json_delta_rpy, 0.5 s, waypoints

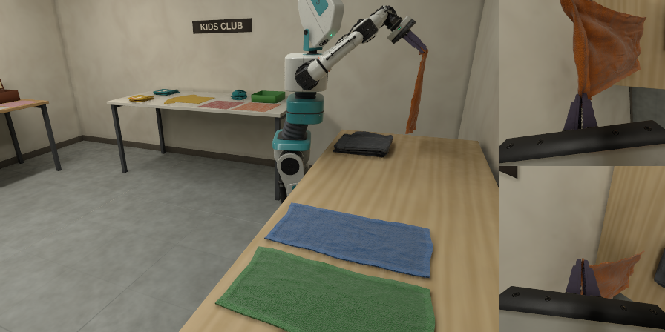R 594 -1 1325, 74 -20 -65, -62 17 -76, 5. L 652 216 1324, 74 -20 -65, -62 17 -76, 4. Base. Camera 77 -1894 1436, -17 92 -36, 98 17 -3

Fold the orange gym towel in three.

{"right": {"position": {"x": -37.6, "y": -5.7, "z": 47.2}, "rotation": {"roll": -0.9, "pitch": -4.4, "yaw": -0.2}, "grip": 0.00}, "left": {"position": {"x": -36.5, "y": -5.4, "z": 46.7}, "rotation": {"roll": -1.0, "pitch": -4.7, "yaw": 0.1}, "grip": 0.00}}
